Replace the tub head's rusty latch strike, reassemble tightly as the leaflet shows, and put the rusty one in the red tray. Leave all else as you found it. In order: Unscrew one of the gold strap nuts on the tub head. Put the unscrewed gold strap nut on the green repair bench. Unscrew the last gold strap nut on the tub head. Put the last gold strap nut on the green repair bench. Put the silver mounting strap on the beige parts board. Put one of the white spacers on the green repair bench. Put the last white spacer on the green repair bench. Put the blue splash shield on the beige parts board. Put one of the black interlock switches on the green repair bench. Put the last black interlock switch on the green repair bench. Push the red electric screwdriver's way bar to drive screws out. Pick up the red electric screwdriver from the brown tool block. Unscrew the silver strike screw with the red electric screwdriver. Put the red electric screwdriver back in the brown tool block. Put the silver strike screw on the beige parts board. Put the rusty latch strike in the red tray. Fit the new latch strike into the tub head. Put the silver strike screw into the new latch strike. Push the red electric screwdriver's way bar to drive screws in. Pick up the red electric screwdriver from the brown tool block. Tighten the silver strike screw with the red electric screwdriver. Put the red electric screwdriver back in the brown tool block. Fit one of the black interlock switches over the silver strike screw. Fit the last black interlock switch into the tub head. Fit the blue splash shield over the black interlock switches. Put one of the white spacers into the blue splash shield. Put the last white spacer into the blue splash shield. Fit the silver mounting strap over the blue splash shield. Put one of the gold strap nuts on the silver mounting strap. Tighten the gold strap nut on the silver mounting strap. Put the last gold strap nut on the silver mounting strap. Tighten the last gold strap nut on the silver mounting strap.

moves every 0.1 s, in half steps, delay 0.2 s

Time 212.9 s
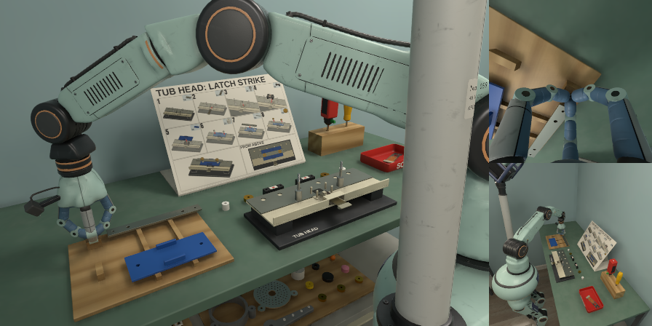C523 R418602393500600500452500588003t500490632i509505632m492504632e498506378

Ri496497497
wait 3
R500500502
hold
R500500500
Rt500504498i495497496m504497497
R500498500
Rt500505497i493496495m505496496
Rm506496495
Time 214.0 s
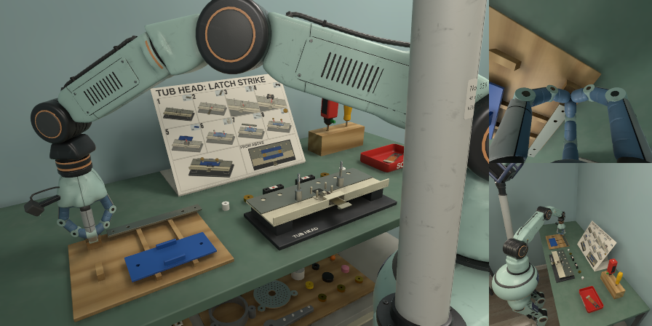C523 R418602393500600500452500588003t500490632i509505632m492505632e497506378

Rt500506496i492495494m507496495
R500498500i492494493m508495494
hold
R500498500t500507495i490494492m509495493
hold
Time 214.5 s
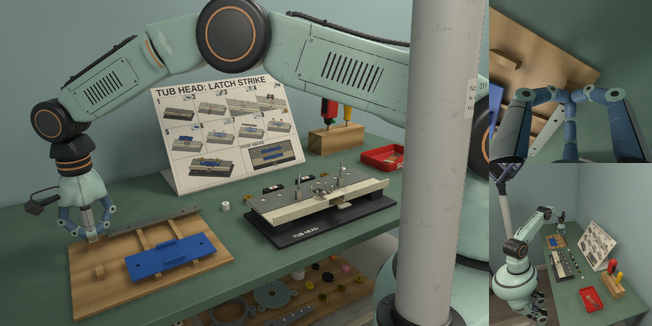C523 R418601393500600500452500588003t500491632i509505632m492504632e498506378

hold
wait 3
R500500498
hold
hold
hold
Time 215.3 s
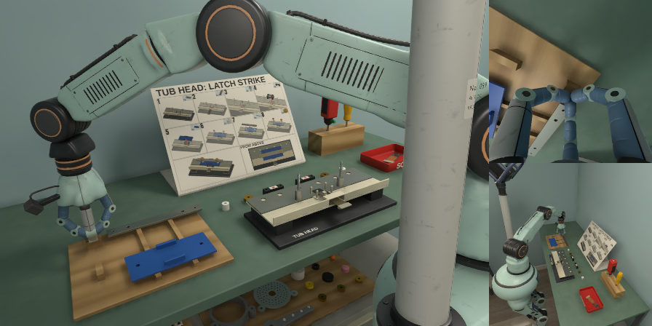C523 R418601393500600500452500588003t500491632i509505632m492504632e498506378

R500494500
R500486500
R500482498
R502478498
R502466500
R504452501
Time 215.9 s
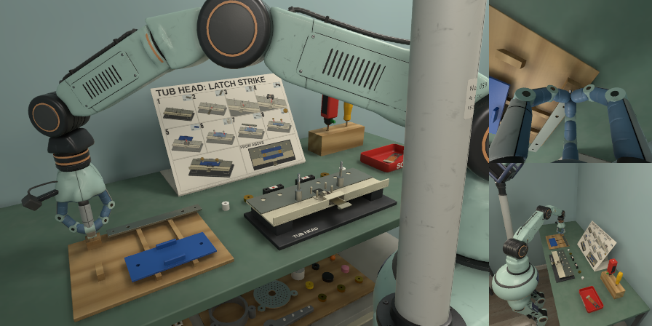C523 R418598392500600500452500588003t500491632i509505632m492504632e498505378

R514432503
R529420508
R554420515
R579436521
R601456527
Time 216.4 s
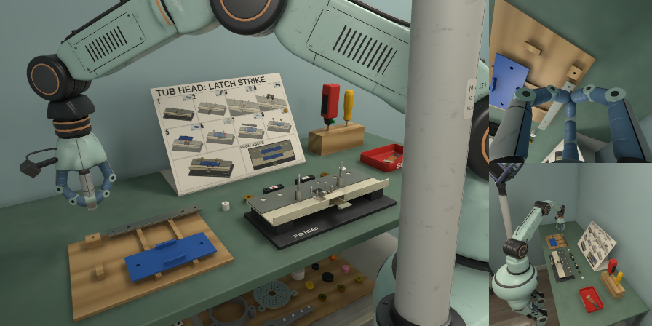C523 R422582394500600500452500588003t500491632i509505632m492504632e503494378

R616478530
R622492533
R622498533
R622500533
R622500531
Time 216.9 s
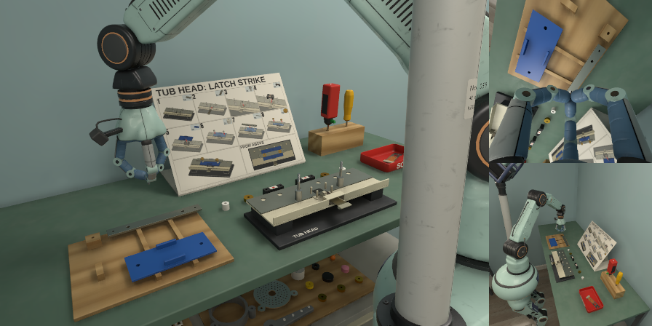C523 R452573401499600500452500588003t500491632i509505632m492504632e524470380

R620500531
R620500533
R620498533
R620498533
R624498534
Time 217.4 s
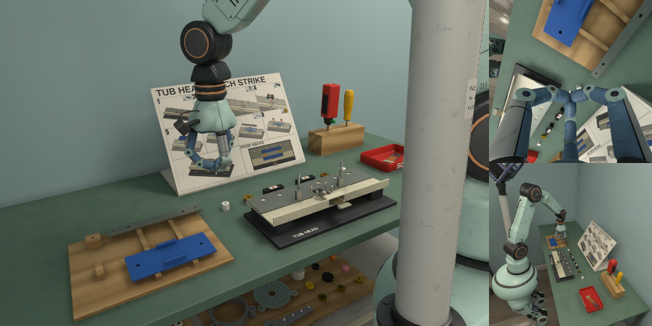C523 R485573410499600500452500588003t500491632i509505632m492504632e545456381

R622500531
R620500533t500508494i490493492m508494493
R620500533
R620502533
R610510531
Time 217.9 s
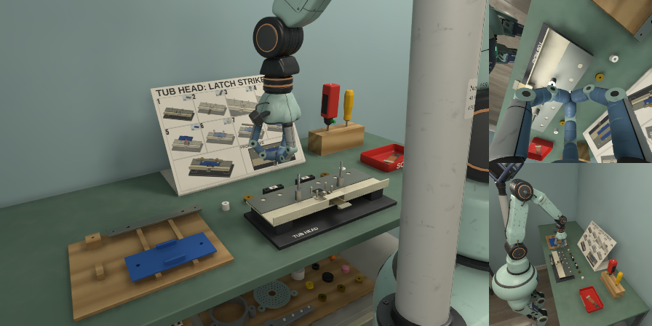C523 R518572419499600499452500588003t500491632i509505632m492504632e564449378

R577536522
R542564513
R517568508
R505554505
R500528500
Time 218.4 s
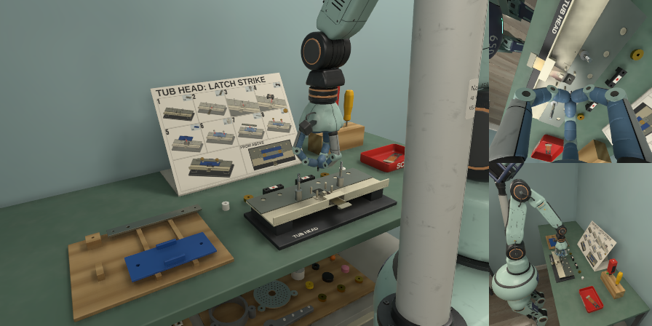C523 R539584425500600499452501588003t500491632i509505632m492504632e568450383

R500510498502500500500
hold
hold
R500510500
R500520500
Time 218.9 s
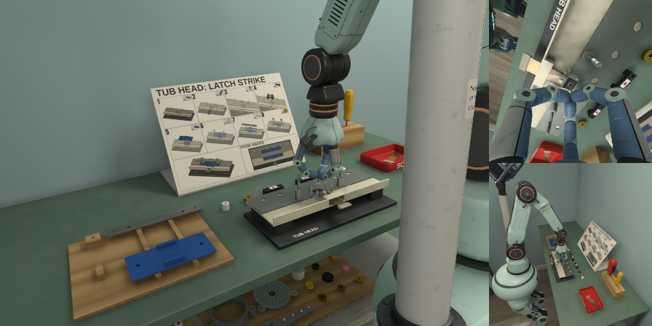C523 R540587425500600500452500588003t500491632i509505632m492504632e566451385

R500524500
R500520500
hold
hold
R500500500
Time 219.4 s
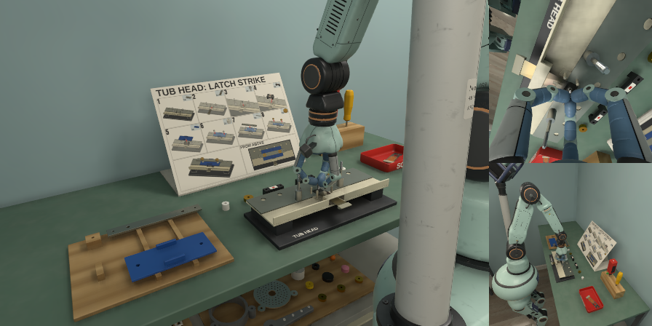C523 R540592425500600500452500588003t500491632i509505632m492504632e563453389

hold
hold
R498502500500500498500
hold
R500504500
R500506500
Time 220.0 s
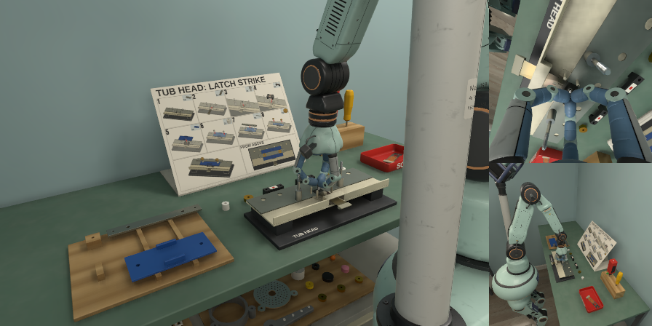C523 R539592425500600500452500588003t500491632i509505632m492504632e563453389

R500506500
R500506500
hold
hold
hold
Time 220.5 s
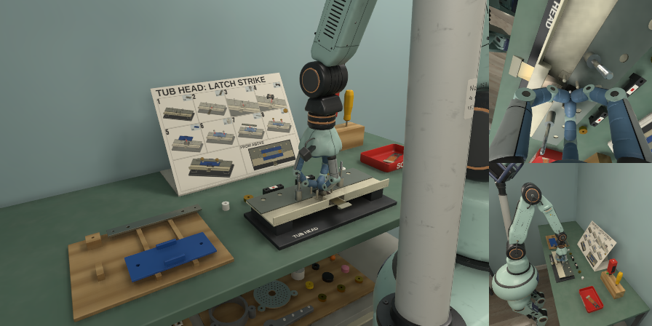C523 R539594425501600500452500588003t500491632i509505632m492504632e562454391

R500502500
R500506500t500506496i493494494m506495495
Rt500502499i497498498m502498499
Rt500499500i501501500m499501500
Rt500497500i503502500m497502500
Rt500495500i504503500m496503500
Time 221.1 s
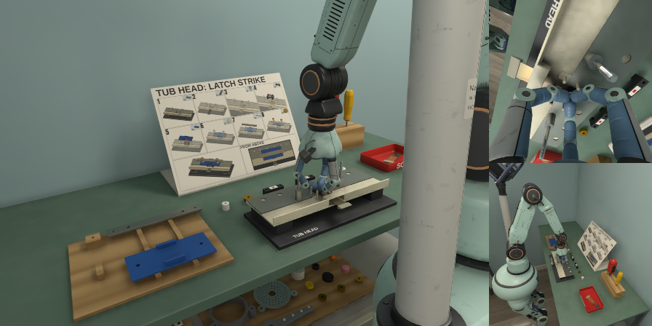C523 R539595425501600500452500588003t500490632i509504632m491504632e562454391

hold
hold
Rt500499500
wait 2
R500476500
R500448500
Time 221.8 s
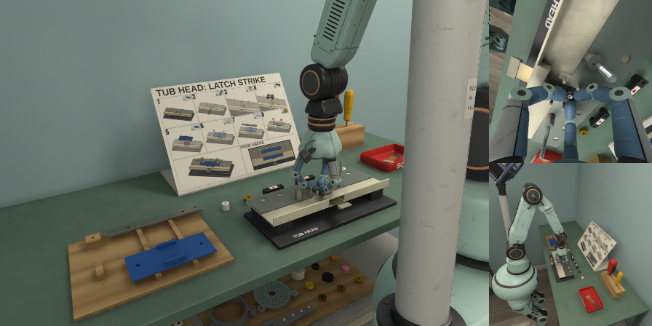C523 R539595425501600500452500588013t500485632i512507632m488507632e562454391

R500422498
R505412503500498500500
R520422531502486500500
R539442559505472497500
R556466585509462496500
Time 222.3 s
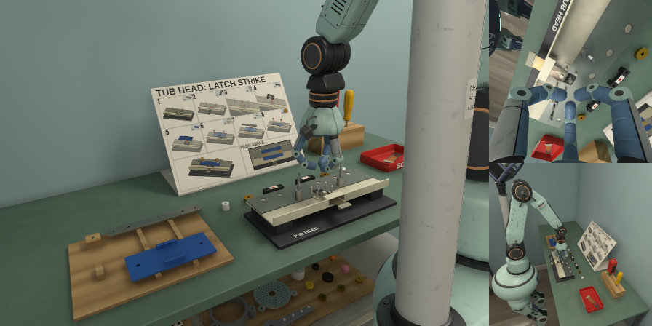C523 R540579425500600501451500587013t500485632i513507632m488507632e570448379

R567484600511454496500
R572492605511452494500
R572494605513452495500
R574494607515450497500
R574492607515450499500
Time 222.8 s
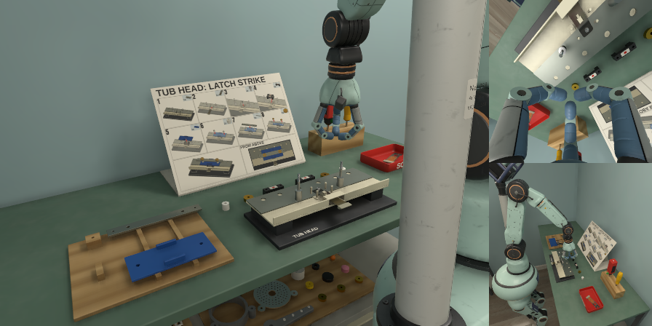C523 R555570447500600508424495564013t500485632i513507632m488507632e574448381

R576492608514452501500
R574494605514452501500
R571500601514452501500
R566508593512454502500
R542526562508472502500
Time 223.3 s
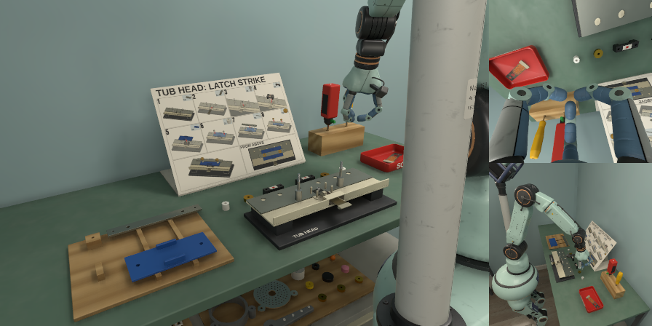C523 R574568476493598518403489523013t500485632i513507632m488507632e578453395

R519540526
R505530507
hold
R500502500
hold
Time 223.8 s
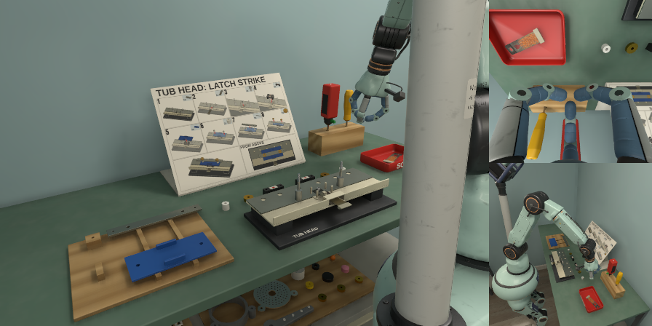C523 R584574490487597521401487501013t500485632i513507632m488507632e583460408

Rt500499501i501500501m499501501
Rt500492507i507504507m493504507
Rt500474515i525514516m475514516
Rt500453515i544525515m456525515
Rt500445508i545526508m454526508
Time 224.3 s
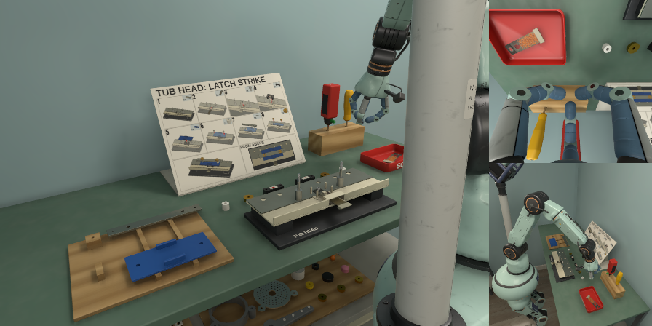C523 R584574490488597521401487501022t500481637i516509637m484509637e583460408

Rt500459500i537521499m463521499
Rt500477496m480512496
hold
Rt500497499i503502499
hold
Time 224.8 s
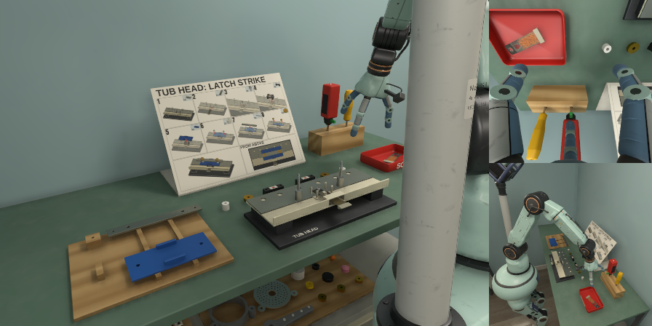C523 R584574490488597521401487501142t500420647i569540647m431540647e583460408

hold
R490512510
R481524521
R483532521500502498500
R490532516
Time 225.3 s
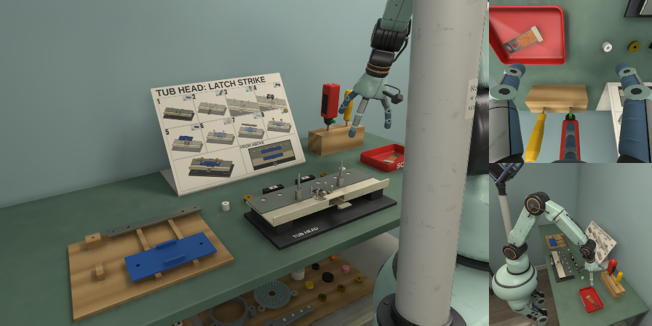C523 R582577492488597521401487501142t500418647i571541647m429541646e582461410

R494524511
R496514507
R497510505
R496510507
R496510507
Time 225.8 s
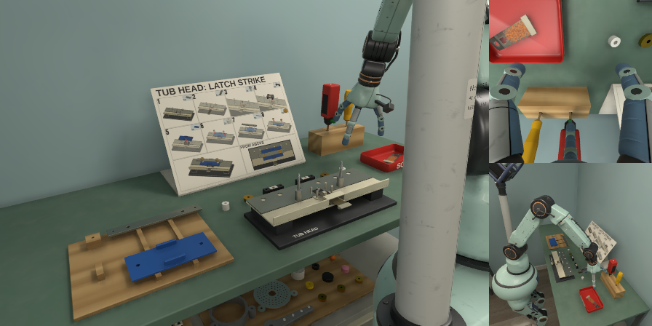C523 R580582495489597522401488502142t500418647i571541647m429541646e582464414

R494512507
hold
Rm503498502
R503498496498500500500m504497503
R506492491m505496503
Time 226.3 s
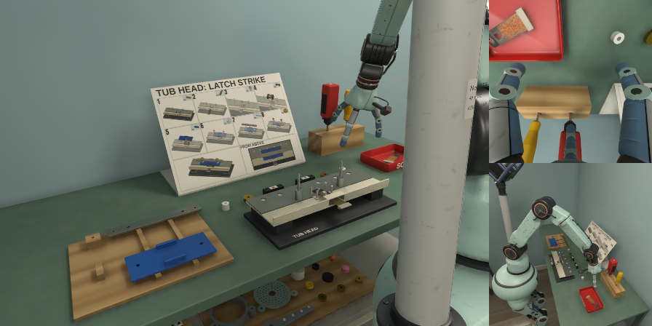C523 R579584496488597523401488502142t500418647i571541647m426543645e582466416

R506484489
R507478487m501499500
R504472489m499501499
R504470493
R503474496
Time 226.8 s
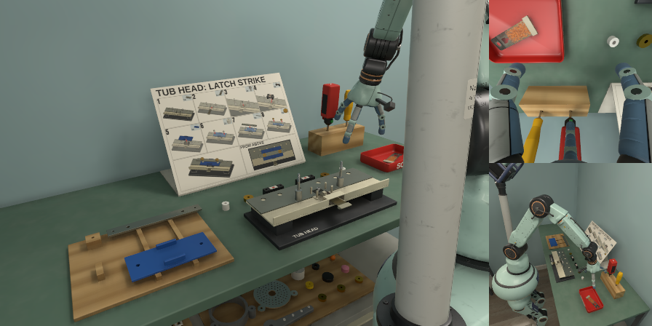C523 R581580494488597522401488502142t500418647i571541647m431540647e582464413

R502480498
hold
R500496500
hold
hold
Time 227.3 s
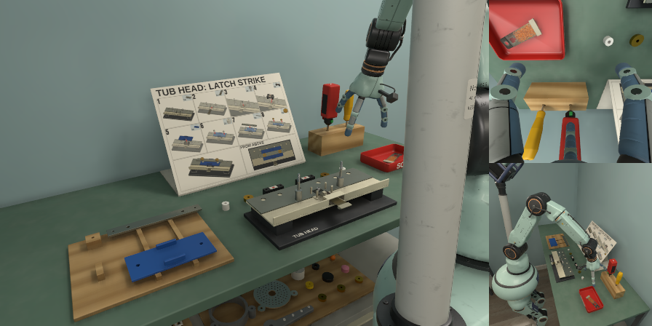C523 R581575493488597522401488502142t500418647i571541647m429541647e582461410

R500476500496508497500t500506500i495497500m505497500
R498448502491518496500t500512500i490494500m510494500
R498416502485528495500t500512500i490495500m510494500
R498394502479534494500t500509499i491495499m509494499
R494380509473540492500t500506500i491495500m510494500
R489386522473542494500t500505500i491495500m510494500
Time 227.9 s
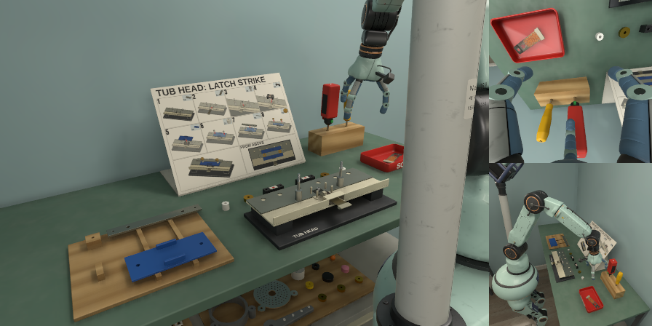C523 R581561493495599515402492519124t500430647i561535647m439535647e581459406

R475422554482530496500t500505500i490494500m511494500
R460466586t500507500i490494500m510494500
R450494602496502501500t500508500i490494500m510495500
R451508598t500508500i496498500m505498500
R465524572t500508500i496498500m504498500
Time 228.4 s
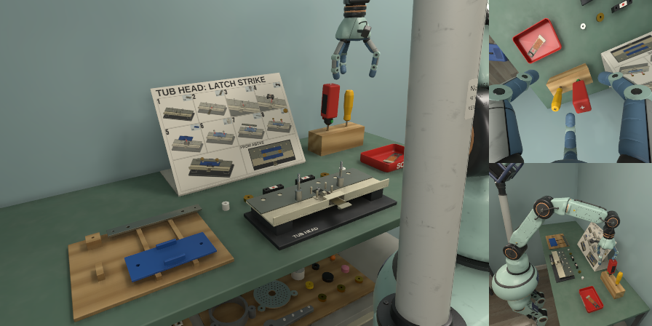C523 R574540509500600500410500543093t500441647i545526647m456525647e577471422

R479530543502498500500t500508500i497498500
R490520518t500498500m503498500
R497508505t500503500i490494499m509495499
Rt500502500i498499500m502499500
Rt500509499i493496499m507496499
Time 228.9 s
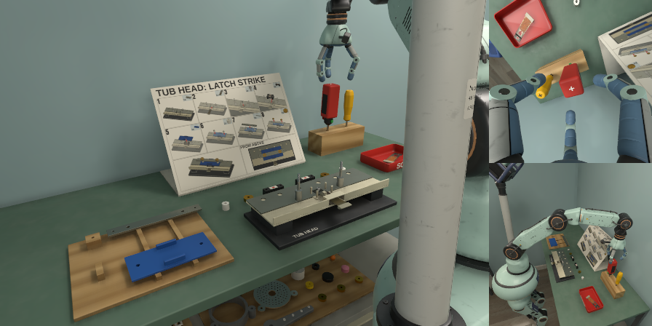C523 R568545520500600500409500542080t500447647i540523647m461523646e575484433

R500504500t500504500i503502500m496502500
R500522502500496500500
R500546502500492500500t500502500i502501500m497501500
R499570504500492500500
R497582504502492500500
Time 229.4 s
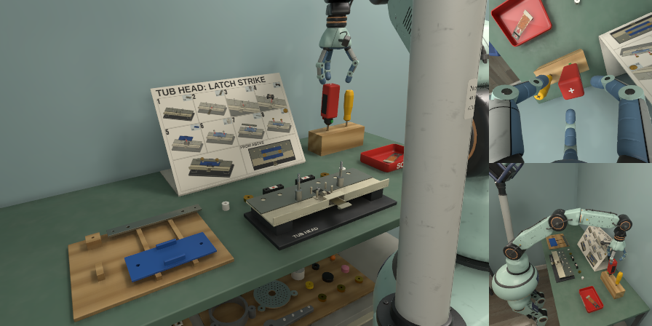C523 R568548520500600500409500541074t500454647i538522646m462522646e575484433

R498584502
R500576500
R500560500
R500538500
R500520500
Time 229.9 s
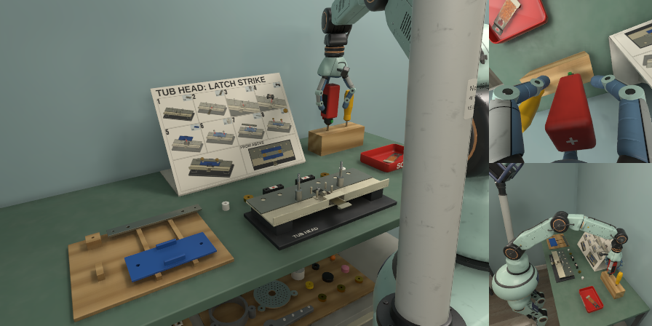C523 R568569520500600500407500536072t500456646i538522646m462522646e574487435

hold
hold
Rt500506500i495497500m505497500
Rt500512500i490494500m510494500
Rt500512500i490494500m510495500
Rt500512500i490494500m510495500
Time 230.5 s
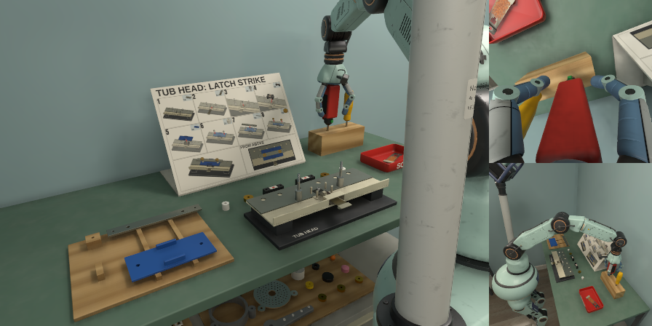C523 R568573520500600501407500536070t500457646i537521646m462521646e574488436

Rt500511500i490494500m510495500
Rt500503499i496498499m504498499
Rt500517492i477487488m522487489
Rt500532482i461478472m538477473
Rt500539476i455474462m544474463
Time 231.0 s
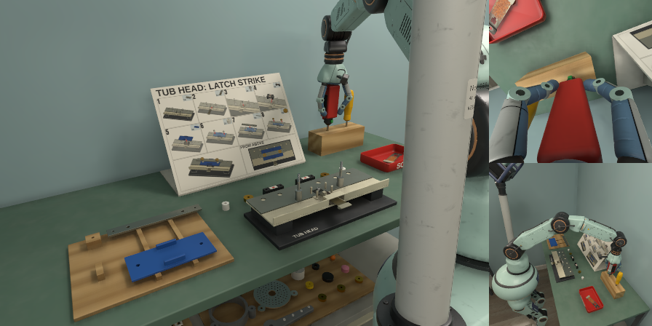C523 R568573520500600501407500536045t500470647i527515647m473516647e574488436

Ri457474464
Rt500537477m543474464
Rm543474465
Rt500536478
hold
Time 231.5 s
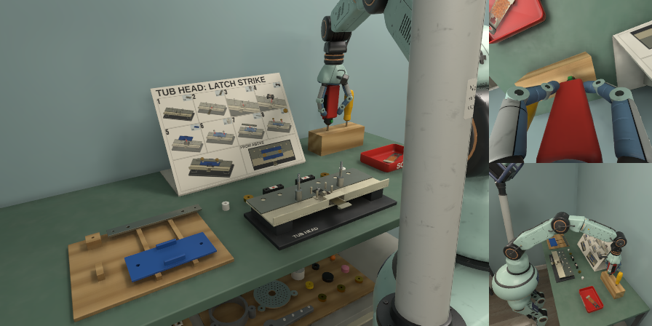C523 R568573520500600501407500536041t500472645i524515645m475516645e574488436

hold
R500496498
hold
R500496500
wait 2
R500476498i458472464
R500452498
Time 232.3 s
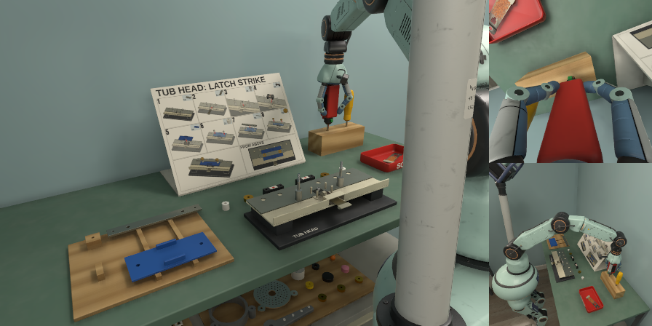C523 R568573520500600501407500536041t500472645i524516645m475516645e574488435

R500434500
R500428500
R500422498m542473465
R498422489
R490432461
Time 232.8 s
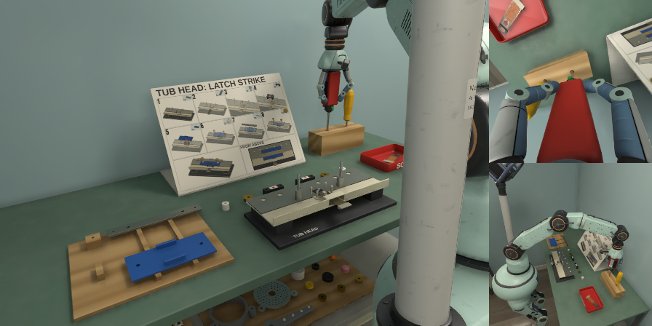C523 R568560520500600501407500536041t500472645i524515645m475516645e575485434

R480444428498498500500
R472464400498496500500
R467486385
R468496381500498500500
R468496381500496500500
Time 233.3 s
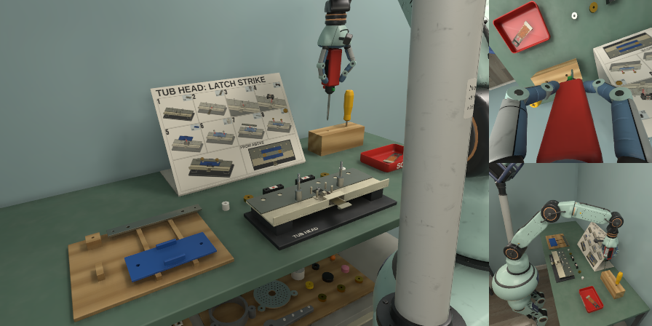C523 R564545507500600500406500535041t500472645i524515645m475516645e573470420

R466496381498496502500
R466496381
R466496381498496500500
R466496379i459472464m541472464
R466496379496496501500
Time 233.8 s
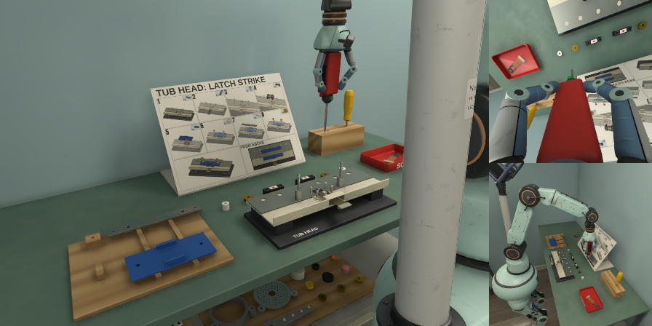C523 R555544474500600501405499533041t500472645i524515645m475516645e573452392

R468496381
R467496383498496500500
R467498383498496500500
R472516400
R477536424498498502500
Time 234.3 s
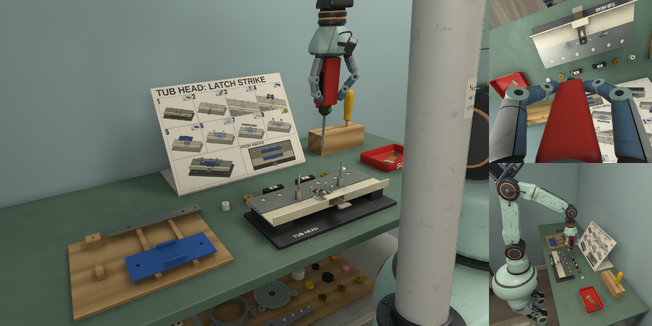C523 R545543438501600501404500529041t500472645i525514645m475515645e580445363

R486548458
R495546487
R498528500
hold
hold
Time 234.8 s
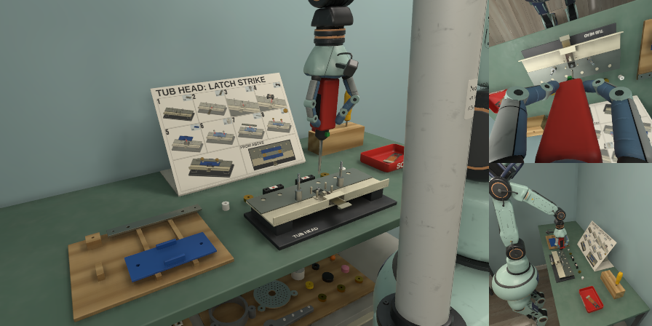C523 R541553424500600500404500528041t500472645i525514645m475515645e582445361

hold
Rm541472465
hold
R498500500
hold
R500500502
hold
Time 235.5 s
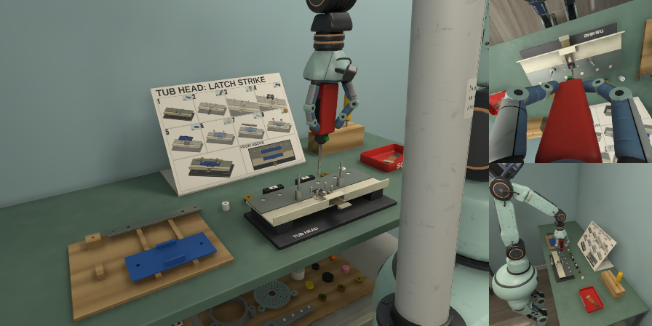C523 R541554424500600500404500528041t500472645i525514645m475515645e581445362

R500498500
hold
R500504500498500500500
R499516504496500497500
R499522506497500495500
R497518504
